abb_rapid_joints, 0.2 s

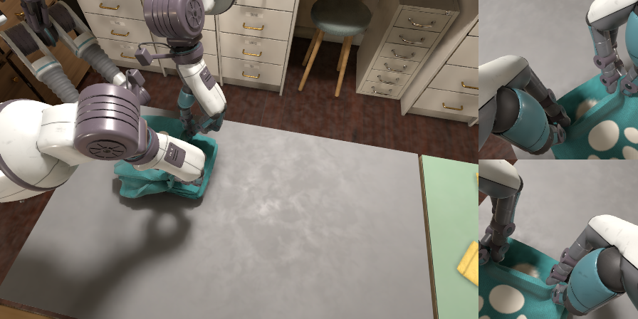R joints 117 40 -67 90 -93 89 -156, 789 -140 120, -41 -1 -91, 81 46 -37, 0, tips 18 51 152, 32 65 156, 6 73 152. L joints 134 31 -91 104 82 -82 97, 735 -39 121, -29 -31 -91, -89 -27 37, 0, tips 18 -51 152, 31 -66 156, 6 -73 152. Torso joints 279. Base. Camera 1096 -282 694, -32 38 -87, 76 65 0
T_ROB_R: MoveAbsJ [116.7,40.5,-66.8,90.2,-93.3,89.1,-156.3], vmax, fine, tool0;
T_ROB_R: g_MoveTo 0.0;
T_ROB_R: Set_thumb [17.8,50.9,151.8];
T_ROB_R: Set_index [31.6,65.2,155.7];
T_ROB_R: Set_middle [5.5,72.5,151.7];
T_ROB_L: MoveAbsJ [134.2,31.0,-90.9,103.7,81.8,-81.9,96.7], vmax, fine, tool0;
T_ROB_L: g_MoveTo 0.0;
T_ROB_L: Set_thumb [18.1,-51.3,152.2];
T_ROB_L: Set_index [31.3,-66.4,156.1];
T_ROB_L: Set_middle [5.6,-73.0,152.2];
Set_torso [279.4];
Set_base [0.0,0.0,0.0];

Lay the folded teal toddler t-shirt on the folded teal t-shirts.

T_ROB_R: MoveAbsJ [117.1,38.2,-67.9,86.5,-93.4,90.6,-157.4], vmax, fine, tool0;
T_ROB_R: Set_thumb [25.3,81.4,137.9];
T_ROB_R: Set_index [27.8,38.3,142.9];
T_ROB_R: Set_middle [5.8,69.6,150.5];
T_ROB_L: MoveAbsJ [132.7,31.3,-90.5,100.9,83.4,-81.2,93.8], vmax, fine, tool0;
T_ROB_L: Set_thumb [25.8,-82.4,137.9];
T_ROB_L: Set_index [28.2,-38.8,143.4];
T_ROB_L: Set_middle [6.1,-69.3,150.5];
Set_base [0.0,0.2,0.0];
